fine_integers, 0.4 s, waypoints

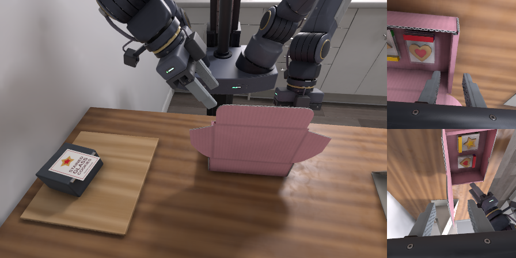R 580 -37 302, -2 57 -82, -100 4 5, 50. L 491 191 106, 35 -1 -94, 3 100 0, 35. Base. Camera 931 -27 563, -68 -10 -72, -9 99 -4
57958,-3701,30191,-18364,19323,6280,5043,49148,19064,10647,415,27877,-92,3492,0,0,0

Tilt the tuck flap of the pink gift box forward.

58347,-3480,30051,-18334,19286,6257,5043,49012,18964,10670,412,27878,-102,3492,0,-1,0
